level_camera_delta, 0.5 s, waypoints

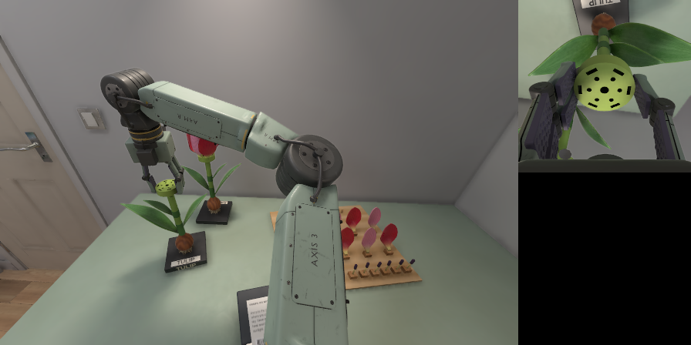R -249 303 430, -2 99 13, -99 -1 -12, 57. Base. Head 14 31. Camera 590, 0 52 85, 100 0 0

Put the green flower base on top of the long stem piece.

R500502500500500500512 B500500500 E499500
